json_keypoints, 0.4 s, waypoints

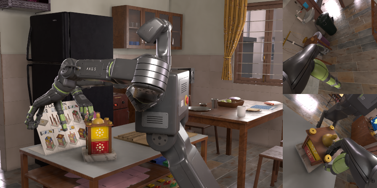R 532 -282 209, 0 -1 -100, -91 42 0, 31, tips 15 24 124, 24 70 125, 6 70 125, -10 40 66, -22 40 59. L 314 399 326, 1 0 -100, -100 0 -1, 96, tips 15 12 123, 21 -106 124, 4 -106 125, -13 -107 122, -28 -104 102. Base. Camera -313 1326 574, 31 -94 -12, -95 -31 1
{"right": {"points": [532.2, -281.0, 329.2, 555.1, -292.9, 209.2, 508.7, -271.7, 209.1], "thumb": [15.0, 23.7, 124.4], "index": [24.2, 69.6, 125.4], "middle": [6.5, 70.0, 125.2], "ring": [-10.2, 40.2, 65.6], "little": [-21.7, 39.5, 59.3]}, "left": {"points": [313.5, 399.8, 446.2, 256.2, 399.4, 325.9, 372.2, 399.4, 326.5], "thumb": [15.1, 12.0, 123.1], "index": [21.1, -105.7, 124.2], "middle": [4.0, -106.2, 125.3], "ring": [-12.5, -106.9, 121.5], "little": [-28.1, -104.4, 102.2]}, "base": [0.0, 0.0, 0.000]}

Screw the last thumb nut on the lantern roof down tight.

{"right": {"points": [531.4, -282.0, 329.5, 548.6, -293.1, 209.6, 514.3, -272.2, 209.4], "thumb": [15.0, 28.7, 124.4], "index": [24.2, 64.6, 125.4], "middle": [6.5, 65.0, 125.2], "ring": [-10.2, 40.4, 65.1], "little": [-21.5, 39.5, 59.3]}, "left": {"points": [313.4, 399.7, 446.2, 256.1, 399.5, 325.9, 372.1, 399.4, 326.5]}, "base": [0.1, 0.2, 0.000]}
